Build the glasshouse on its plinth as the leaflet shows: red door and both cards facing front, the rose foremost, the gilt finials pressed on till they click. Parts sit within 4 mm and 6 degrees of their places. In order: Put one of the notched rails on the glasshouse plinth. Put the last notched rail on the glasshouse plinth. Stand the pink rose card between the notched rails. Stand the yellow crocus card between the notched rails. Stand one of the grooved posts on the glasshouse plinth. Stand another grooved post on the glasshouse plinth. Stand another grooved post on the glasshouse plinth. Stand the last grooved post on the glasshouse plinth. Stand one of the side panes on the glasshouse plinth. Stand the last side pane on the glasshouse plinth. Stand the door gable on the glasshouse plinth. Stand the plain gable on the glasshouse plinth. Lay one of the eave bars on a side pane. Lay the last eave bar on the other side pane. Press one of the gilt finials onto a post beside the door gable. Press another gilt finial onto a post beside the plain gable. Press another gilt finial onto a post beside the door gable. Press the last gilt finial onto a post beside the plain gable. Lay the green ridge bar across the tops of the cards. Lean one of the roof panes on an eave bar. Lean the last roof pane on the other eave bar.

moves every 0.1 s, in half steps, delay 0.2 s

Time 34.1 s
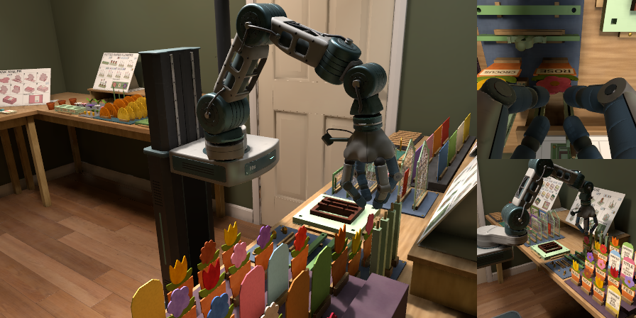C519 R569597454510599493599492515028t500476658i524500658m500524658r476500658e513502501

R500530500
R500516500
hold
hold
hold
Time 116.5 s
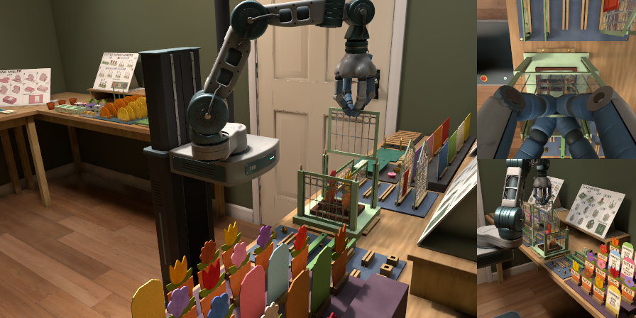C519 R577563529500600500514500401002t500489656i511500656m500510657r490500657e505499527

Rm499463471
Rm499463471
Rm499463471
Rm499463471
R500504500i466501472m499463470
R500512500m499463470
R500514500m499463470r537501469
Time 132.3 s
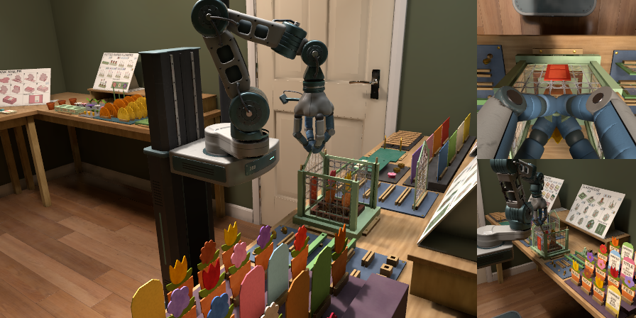C519 R549587524502600497599499515002t500489656i511500656m500511656r489500657e481496530

Rt500511494i482499489m500483489r519499488
Rt500499500i501500500m500501500r499500500
Rt500498500i502500500m500502500r498500500
Rt500496500i504500500m500504500r496500500
Rt500489500i511500500m500511500r488500500
Rt500487500i513500500m500512500r487500499
Rt500491501i510500501r490500500
Rt500497501i504500500m500504501r496500500
Rt500501501r500500501
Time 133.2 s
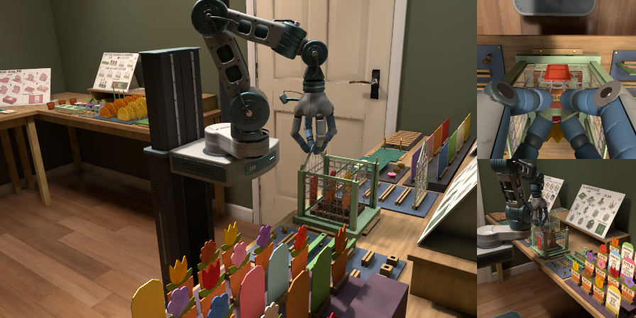C519 R549587524502600497599499515019t500480656i519500657m500519657r481500657e481496530

Ri499500500
Rm500499500r501500500
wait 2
R500482500
R503462500e489498489
R518444499e500494490
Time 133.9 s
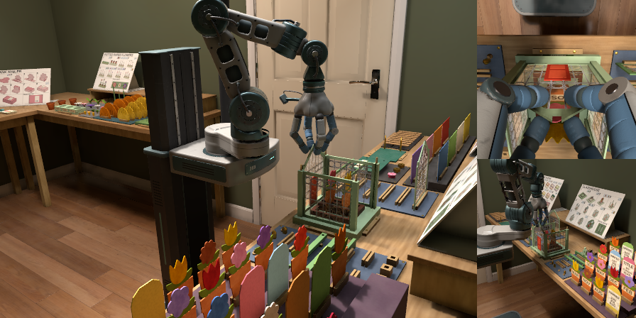C519 R549587524502600497599499515030t500476658i525500657m500525657r476500657e481496530

R537438498
R568452500
R592474498
R606494496502500501500
R608504497
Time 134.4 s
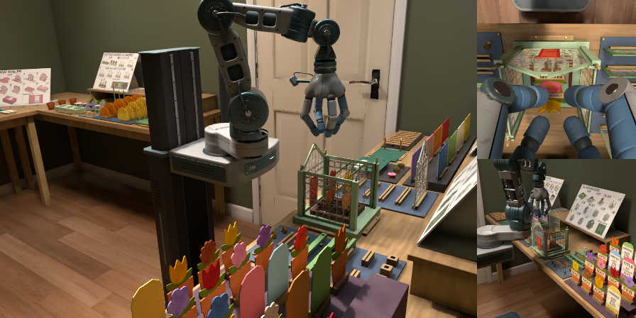C519 R559574524502600497599499515030t500476658i525500657m500525657r476500657e485495529

R607506499
R607506502
R606508506501500498500
R607510509
R606508513
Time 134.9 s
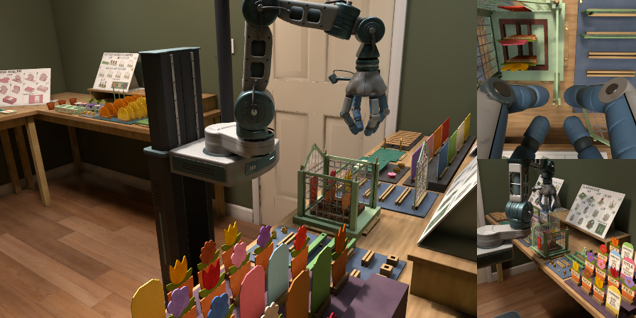C519 R587574523500600499599500515030t500476658i524500657m500525657r476500657e514492531

R607508519
R606508523500500500500
R604508525
R599508526
R589506526
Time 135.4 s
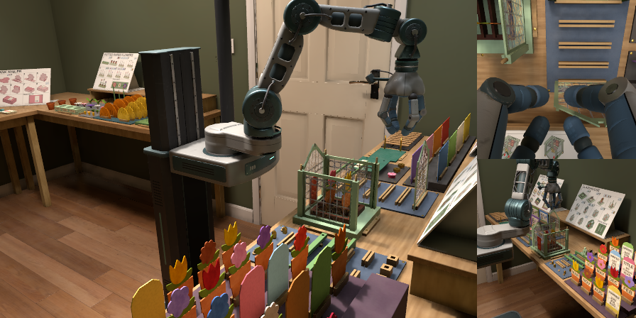C519 R614576527499600500599501515030t500476658i524500657m500525657r476500657e541498533

R568504520501500498500
R549504512
R525502504
hold
hold
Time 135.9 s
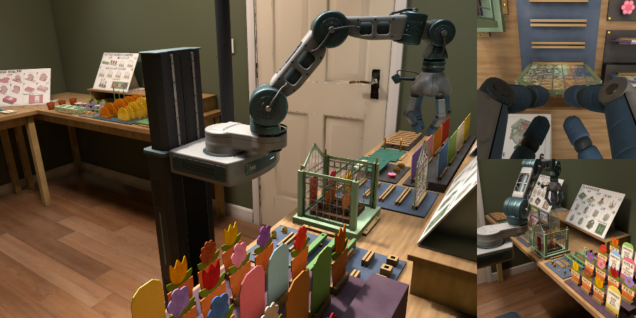C519 R632578532499600500599501515030t500476658i524500657m500525657r476500657e560507537

hold
hold
R500516500
R500532500
R500546500
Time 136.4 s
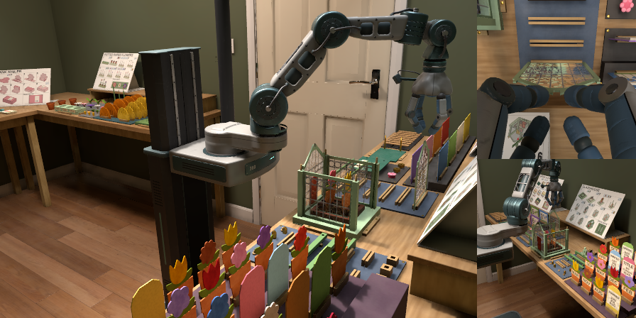C519 R633578532500600500599500515030t500476658i524500657m500525657r476500657e561508538

R500550500
R499542502
R499530502
R500516500
hold
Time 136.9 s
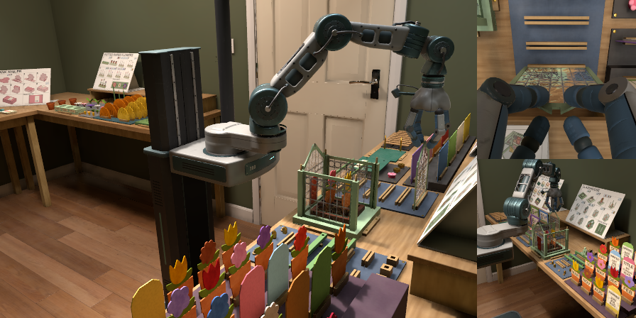C519 R633589532500600500599500515030t500476658i524500657m500525657r476500657e562509537

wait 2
Rt500505500i495500500m500495500r505500500
hold
Rt500505500i495500500m500495500
Rt500506500i495500500m500495500r505500500
Rt500505500i495500500m500495500r505500500
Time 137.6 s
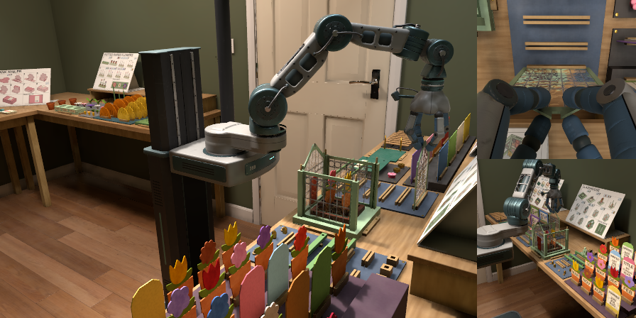C519 R633590532500600500599500515025t500478658i522500657m500522657r478500657e562510537

Rt500506500i495500500m500495500r505500500
Rt500506500i495500500m500495500r505500500
Rt500506500i495500500m500495500r505500500
Rt500500499i495500500m500499500r501500500
Rt500503499i499500500m500497499r502500499
